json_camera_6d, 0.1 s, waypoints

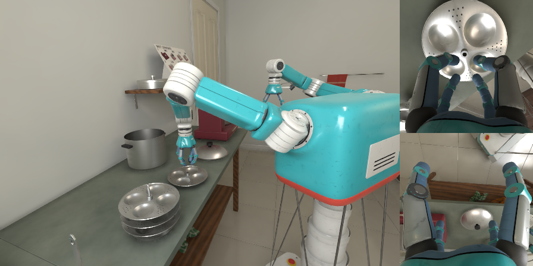R 394 -137 1071, 5 96 29, -89 18 -42, 126, tips 0 -73 123, 72 0 123, 0 72 123, -72 0 123. L -56 128 897, 5 96 29, 50 -28 82, 34, tips 0 24 123, 24 0 123, 0 -24 123, -24 0 123. Base. Camera 467, -5 -96 -29
{"right": {"position": [0.394, -0.137, 1.071], "rotation": [0.455, 0.236, -0.858, -0.889, 0.176, -0.423], "gripper": 0.126, "thumb": [0.000, -0.073, 0.123], "index": [0.072, 0.000, 0.123], "middle": [0.000, 0.072, 0.123], "ring": [-0.072, 0.000, 0.123]}, "left": {"position": [-0.056, 0.128, 0.897], "rotation": [-0.864, -0.100, 0.494, 0.501, -0.276, 0.820], "gripper": 0.034, "thumb": [0.000, 0.024, 0.123], "index": [0.024, 0.000, 0.123], "middle": [0.000, -0.024, 0.123], "ring": [-0.024, 0.000, 0.123]}, "base": [0.000, 0.000, 0.000]}

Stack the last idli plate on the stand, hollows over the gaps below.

{"right": {"position": [0.394, -0.136, 1.071], "rotation": [0.455, 0.238, -0.858, -0.889, 0.176, -0.422], "gripper": 0.126, "thumb": [0.000, -0.073, 0.123], "index": [0.072, 0.000, 0.123], "middle": [0.000, 0.072, 0.123], "ring": [-0.072, 0.000, 0.123]}, "left": {"position": [-0.056, 0.130, 0.897], "rotation": [-0.863, -0.100, 0.495, 0.502, -0.276, 0.820], "gripper": 0.031, "thumb": [0.000, 0.021, 0.123], "index": [0.021, 0.000, 0.123], "middle": [0.000, -0.021, 0.123], "ring": [-0.021, 0.000, 0.123]}, "base": [0.000, 0.000, 0.000]}
